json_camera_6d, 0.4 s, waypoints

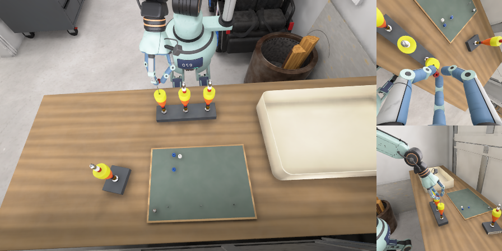R -100 -150 610, -5 78 62, -95 15 -27, 14, tips 0 -16 146, 11 7 145, -14 8 146. Base. Camera 689, -4 -46 -89
{"arm": {"position": [-0.100, -0.150, 0.610], "rotation": [0.304, 0.607, -0.734, -0.951, 0.150, -0.270], "gripper": 0.014, "thumb": [0.000, -0.016, 0.146], "index": [0.011, 0.007, 0.145], "middle": [-0.014, 0.008, 0.146]}, "base": [0.000, 0.000, 0.000]}

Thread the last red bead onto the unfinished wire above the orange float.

{"arm": {"position": [-0.107, -0.141, 0.608], "rotation": [0.306, 0.614, -0.728, -0.950, 0.150, -0.273], "gripper": 0.011, "thumb": [0.000, -0.015, 0.146], "index": [0.011, 0.007, 0.145], "middle": [-0.012, 0.006, 0.146]}, "base": [0.000, 0.000, 0.000]}
